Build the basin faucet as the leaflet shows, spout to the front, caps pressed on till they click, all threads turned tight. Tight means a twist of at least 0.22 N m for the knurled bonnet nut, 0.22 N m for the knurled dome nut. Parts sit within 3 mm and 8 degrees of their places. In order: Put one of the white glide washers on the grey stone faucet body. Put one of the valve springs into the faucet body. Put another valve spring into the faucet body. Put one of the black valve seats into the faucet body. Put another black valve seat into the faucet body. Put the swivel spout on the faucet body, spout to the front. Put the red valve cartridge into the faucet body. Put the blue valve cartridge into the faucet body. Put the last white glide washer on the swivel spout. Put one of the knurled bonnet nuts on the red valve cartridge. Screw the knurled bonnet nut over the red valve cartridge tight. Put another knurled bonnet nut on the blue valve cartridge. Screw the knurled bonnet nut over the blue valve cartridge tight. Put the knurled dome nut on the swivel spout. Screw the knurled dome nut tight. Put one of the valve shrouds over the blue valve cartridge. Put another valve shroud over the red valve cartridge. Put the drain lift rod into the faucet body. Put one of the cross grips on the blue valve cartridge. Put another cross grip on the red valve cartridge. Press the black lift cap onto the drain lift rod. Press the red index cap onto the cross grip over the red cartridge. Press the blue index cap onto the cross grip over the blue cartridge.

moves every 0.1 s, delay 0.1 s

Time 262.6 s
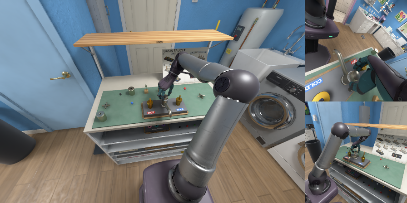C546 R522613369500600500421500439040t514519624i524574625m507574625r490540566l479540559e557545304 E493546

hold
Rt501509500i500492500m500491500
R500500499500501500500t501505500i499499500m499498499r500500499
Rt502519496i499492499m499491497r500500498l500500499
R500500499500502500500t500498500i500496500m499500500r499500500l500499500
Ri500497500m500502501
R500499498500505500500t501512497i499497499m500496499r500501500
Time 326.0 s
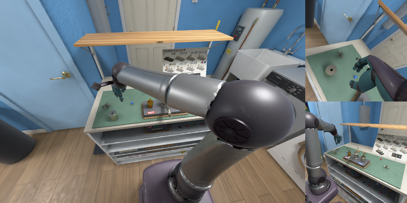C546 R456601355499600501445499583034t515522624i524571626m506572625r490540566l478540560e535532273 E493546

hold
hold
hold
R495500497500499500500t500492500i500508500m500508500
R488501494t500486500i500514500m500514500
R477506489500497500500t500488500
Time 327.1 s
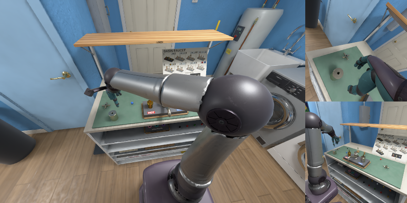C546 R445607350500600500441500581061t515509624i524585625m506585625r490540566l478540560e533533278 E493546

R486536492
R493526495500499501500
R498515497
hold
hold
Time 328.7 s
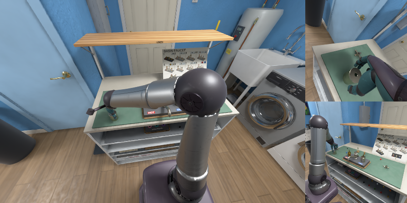C546 R438630347500600500439500579062t515509624i524585625m506585625r490540566l478540560e525536289 E493546

hold
Rt500508500i500494500m500494500
Rt500513500i500488500m500488500
Ri500488500m500488500
Rt500505499i500498499m500498499
Rt502521495i499492498m500492497r500500498l501500498
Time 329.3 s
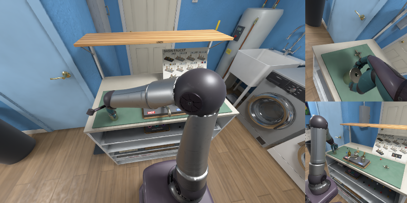C546 R438631347500600500439500579044t515517625i524576626m506576626r490540566l478540560e525536289 E493546

Rt504538487i498484496m499484494r500500497
R501498499t504543483i498478495m499478492l501500497
R501492499t504541484r500500497
R503484500t504541484i498476494m500477492r500500497l500500498
R507471501t503538486i497478495m500479493r500500497l500500498
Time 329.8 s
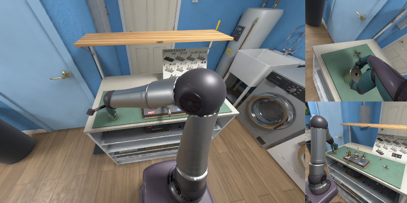C546 R438630347500600500439500579040t516521624i524577625m505577625r490540563l479540557e525536289 E493546

R514460503500501500500t502534489i497481496m500482495r500500497l500500498
R527452507500502500500t502529491i498485497m501485496r500500497l500501498
R538449511500503500500t501525494i499487498m501487497l500501498
R549452514500504500500t501522495i499488498m501488497r500501498l500501498
R555458516500504500500t500520495i498489498m500489497l500501498
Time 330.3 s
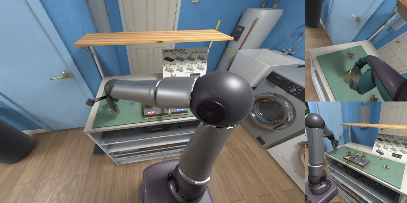C546 R445615350500600500440500580041t515520624i524576625m506576625r491540559l479541554e532533280 E493546

R560465517500504500500t501519496i498490499r499501498
R564471518500504500500t501520495r499501499l500501498
R566477519500505500500t502525494i499487498m500487497
R568482520500505500500t502527493i499486497m500486496r500502499
R568488520500505499500t502528492i498485497
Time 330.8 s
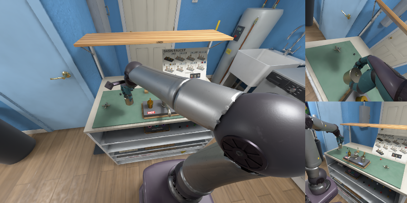C546 R469601357499600500445500584042t515519624i524576626m506576625r490541556l478542551e535532263 E493546

R566494520500505499500i498486497
R558503517
R546510513500503500500t502527493
R529517508
R515522503
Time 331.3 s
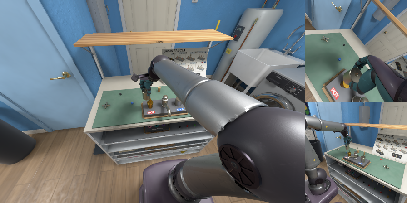C546 R494599365500600500451500587041t515519624i524576625m506576625r490543556l478542550e534532259 E493546

R505522501t502525494i498488498m500487497
R502520499t502524494m500488497
R501513499
Rt502523495
Ri499488498
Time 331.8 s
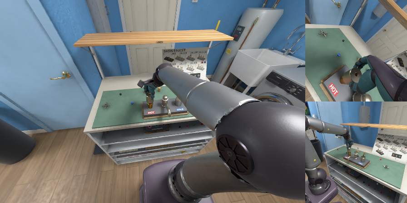C546 R497608365500600500451500587041t515519624i524576625m506576625r490543556l478542550e535532261 E493546

hold
hold
R501501500
R501502500i498489498m500489497
R501504500
R501504500
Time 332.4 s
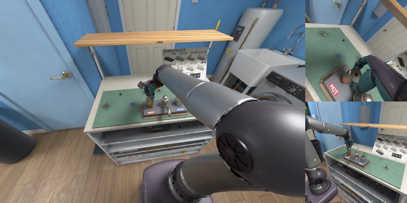C546 R497609366500600500451500587042t515519624i524576625m506576625r490543556l478542550e535532261 E493546

R501504499
R501504499
hold
hold
Rt502524494i498488498m500488497
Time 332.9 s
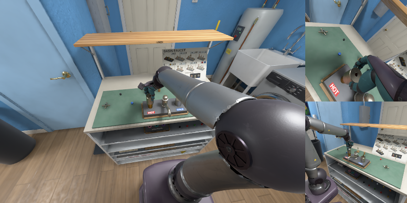C546 R497611366500600500451500587042t515519624i524576625m506576625r490543556l478542550e535532262 E493546

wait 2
R501505499t502525494
R501512499m500488496
R501520499
R501523500
R500522499
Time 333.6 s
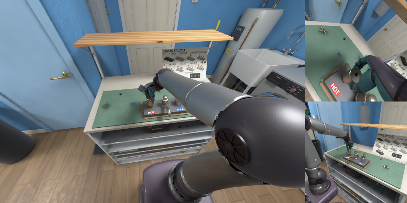C546 R497614366500600500451500587041t515519624i523576625m506576625r490543556l478542550e535532263 E493546

R500519499
R500514499
R501510500t503526493i499487497
R501506500500501500500
hold
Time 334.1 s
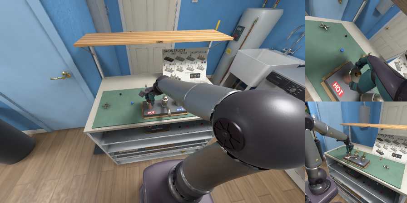C546 R497622366500600500451500587041t515519624i524576625m506576625r490543556l478542550e536532267 E493546

hold
Rt502528493m500487497
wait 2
Rt501514497i499493499m500494498
Rt500500499i500500501m500500499
Rt500498500i500502500m500502500
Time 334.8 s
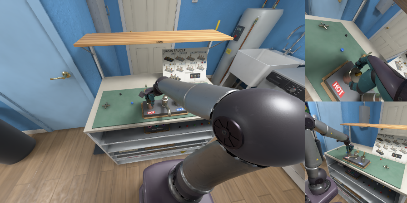C546 R497623366500600500452500588042t515518624i524576625m506576625r490543556l478542550e536532267 E493546

Rt500496500i500504500m500504500
Rt500492500i500508499m500508500r500499502l500499501
Rr500497503l501498505
Rt500496500i500503500m500503500r500498506l500498504
Rr500499504l501498506
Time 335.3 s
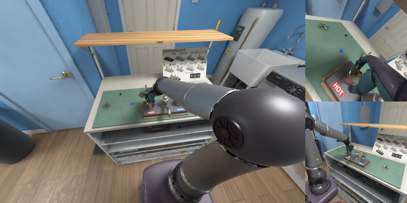C546 R497623366500600500452500588059t515510624i524584625m506584625r490541558l478540553e536532267 E493546

hold
Rt500501500r500500502l501500504
Rr500500502l500500502
Rr500500502
R501495499r500500502l500500501
R501489499r500500502
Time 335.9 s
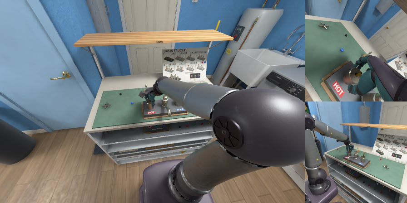C546 R497623366500600500452500588058t515510624i524584625m506584625r490540564l479539559e536532267 E493546

R501483499r500500502
R501480499
R501482500
hold
hold
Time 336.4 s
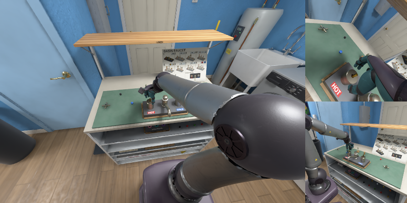C546 R497616366500600500452500588058t515510624i524584625m506584625r490540566l479539560e535532264 E493546

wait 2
R500499499
Rt500498501i499503501m500495499
Rt500491501i496511501m499479489
Rt500483500i494517500m499467472
Rt500482498i494517498m500468458
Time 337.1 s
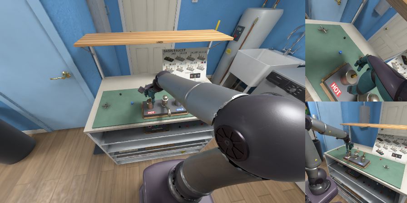C546 R497616366500600500452500588061t515504625i522592626m505568618r490540566l479539560e535532264 E493546

Rt500487497i495510497m502484465
Rt500493498m501494479
Rm500499491
Rt500499500
hold
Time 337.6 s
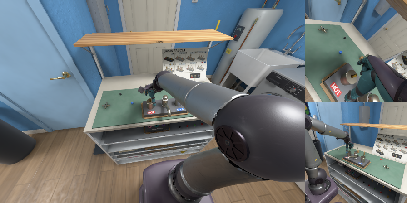C546 R497616366500600500452500588070t515487623i516601625m506544575r490540566l479539560e535532264 E493546

Rt500502501i499500500
R501497502500499500500t500516501i499489500
R500492506500498500500t500517500
R498488515501495501500t500513498i500490496
R496487526501492501500t500508493i500490486
R493487540502488502500t501511486i501489483
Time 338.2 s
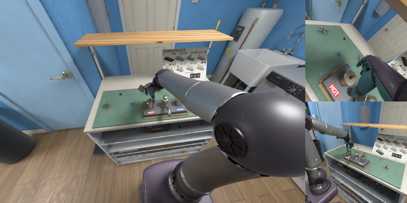C546 R497614368500600500450500587047t515504623i515589625m506544574r490540566l479539560e536532265 E493546

R491490552503485502500t501510485i502490487e516508557
R490494560503482502500t501511490i502490495e519514567
R490498564503481503500t500504497i500501500
R490502564503481503500t500508497i501492497m500500498r500500499l500500499
R489507563503481503500t500503499i500496500m500499500r499500500l501500500
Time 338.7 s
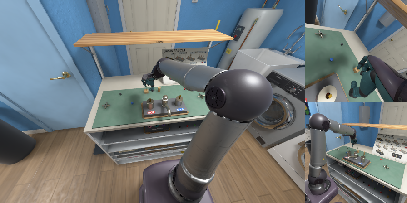C546 R493610388498600503433496574024t516519608i517573608m506544574r490540566l479539560e541535288 E493546

R490512558503483503500i500496500m500500501r500500501
R491516550503485503500t501501500i500500501m500500501r500500501
R494518537502489503500
R496517523502493502500t500506498i501492497m500500498r500500498l500500499
R498512512501496501500t500501500i500500499m500499500r500500499l499500500
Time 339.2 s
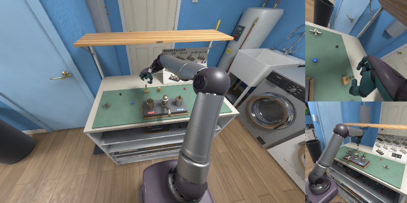C546 R489615411493600505418492556018t517524606i517570608m506544574r490540566l479539560e546549314 E493546

Ri500502501m500500501r500500501
R500502501t500498501m500500501r500500501
Rl501500500
hold
hold
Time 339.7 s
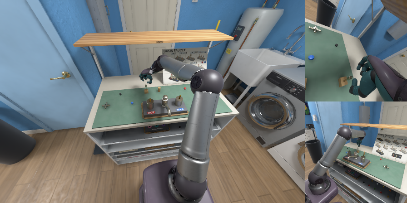C546 R488618414492600505416491553017t517525606i517570608m506543574r490540566l479539560e547553318 E493546

R501504499
R501509498
R502516498
R501520498
R501519499
R501515499
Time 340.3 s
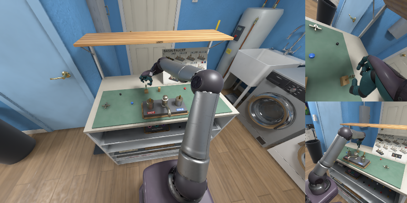C546 R488623414492600505416491553017t517525606i517570608m506543574r490540566l479539560e547554319 E493546

R501511499
R501508499
R501505499
hold
hold
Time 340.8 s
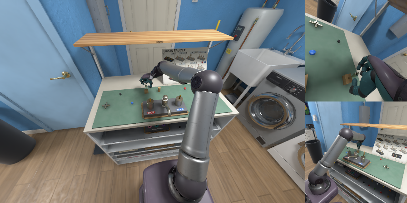C546 R488628414492600505416491553017t517525606i517570608m506543574r490540566l479539560e548555320 E493546

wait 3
R500499499
hold
hold
R500499499t500505500i500495500
hold
Ri501495500
Ri501495500
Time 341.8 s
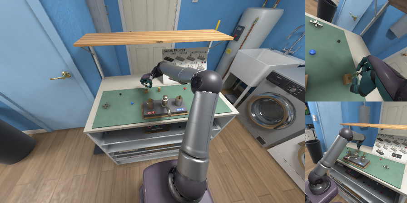C546 R488628414492600505416490553011t517529606i517566608m506543574r490540566l479539560e548555320 E493546

Ri501495500
Rt500502500i500495500
Rt500503500i500495500
Rt500504500i500495500
Rt501504500i501494500
